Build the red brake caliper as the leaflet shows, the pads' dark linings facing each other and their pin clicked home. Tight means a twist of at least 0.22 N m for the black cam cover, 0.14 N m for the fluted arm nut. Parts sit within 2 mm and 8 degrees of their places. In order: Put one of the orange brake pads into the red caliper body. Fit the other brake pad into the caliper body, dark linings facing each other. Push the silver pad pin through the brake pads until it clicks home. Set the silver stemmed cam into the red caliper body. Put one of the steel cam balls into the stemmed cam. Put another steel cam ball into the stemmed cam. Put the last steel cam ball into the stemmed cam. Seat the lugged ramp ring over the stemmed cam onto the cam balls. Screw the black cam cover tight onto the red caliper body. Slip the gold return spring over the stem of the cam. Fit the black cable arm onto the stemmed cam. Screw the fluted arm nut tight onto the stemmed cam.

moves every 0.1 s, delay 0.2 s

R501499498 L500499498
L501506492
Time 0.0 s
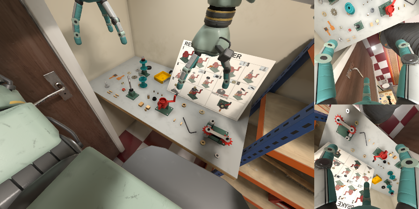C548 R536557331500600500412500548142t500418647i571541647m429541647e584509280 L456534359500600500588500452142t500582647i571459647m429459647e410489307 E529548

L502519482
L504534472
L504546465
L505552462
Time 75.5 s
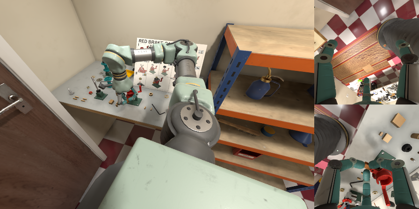C546 R461609359500600500527500596016t500485632i513508633m485509632e529551368 L396565172500600500537500593142t500582647i571459647m429459647e433509109 E432546

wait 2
R500497496
R499493493
R498486492
R498479493
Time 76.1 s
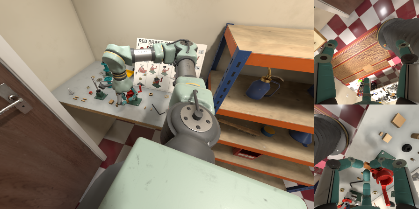C546 R461609359500600500527500596018t500483632i514508633m485509633e529551368 L396565172500600500537500593142t500582647i571459647m429459647e433509109 E432546

R499476494
R500476496
R500483497
hold
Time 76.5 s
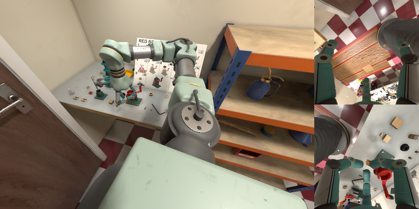C546 R460603357500600500527500596018t500483632i514508633m485509633e528549369 L396565172500600500537500593142t500582647i571459647m429459647e433509109 E432546

hold
hold
hold
hold
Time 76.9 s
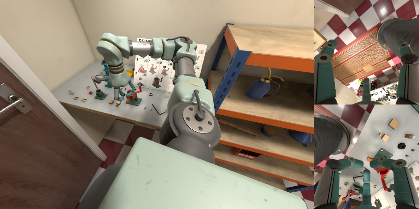C546 R460599357500600500527500596018t500483632i514508633m485509633e527548369 L396565172500600500537500593142t500582647i571459647m429459647e433509109 E432546

hold
R501509499
R501517500501501500500
R502524501
R502525501
R502522501500501500500
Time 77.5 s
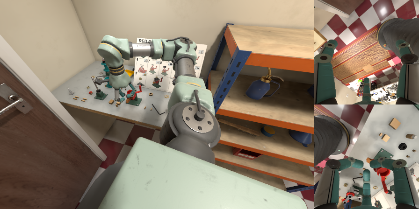C546 R460603358500600500527500596018t500483632i514508633m485509633e528549369 L396565172500600500537500593142t500582647i571459647m429459647e433509109 E432546

R501518500
R501512501
R502507503
R502503505
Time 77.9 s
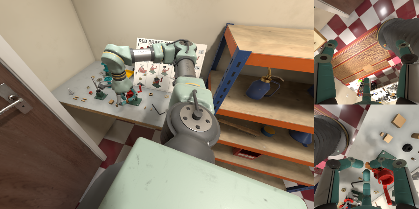C546 R460609358500600500528500596018t500483632i514508633m485509633e528551368 L396565172500600500537500593142t500582647i571459647m429459647e433509109 E432546

R502501505
R501498500
R499495495
R498486491
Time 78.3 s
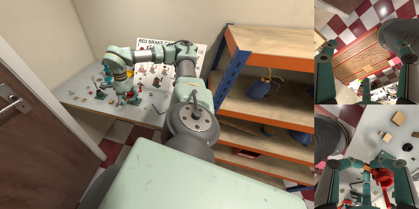C546 R461610360500600500528500596018t500483632i514508633m485509633e529551368 L396565172500600500537500593142t500582647i571459647m429459647e433509109 E432546

R498478490
R498472491
R499471493
R499478495
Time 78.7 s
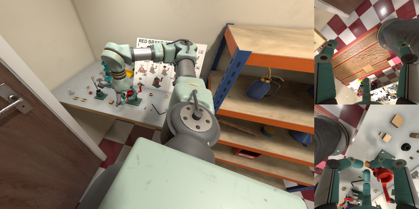C546 R460605358500600500528500596018t500483632i514508633m485509633e528550368 L396565172500600500537500593142t500582647i571459647m429459647e433509109 E432546

hold
hold
hold
hold
